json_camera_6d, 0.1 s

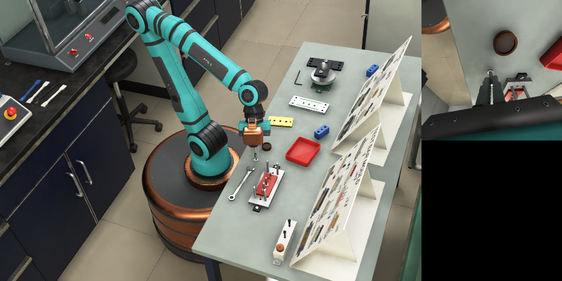R 163 48 1849, 6 96 29, 99 -1 -17, 7. Camera 1370, -13 -71 -69
{"arm": {"position": [0.163, 0.048, 1.849], "rotation": [0.157, -0.292, 0.943, 0.986, -0.012, -0.168], "gripper": 0.007}}

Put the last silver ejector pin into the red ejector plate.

{"arm": {"position": [0.161, 0.044, 1.845], "rotation": [0.157, -0.292, 0.943, 0.986, -0.012, -0.168], "gripper": 0.000}}
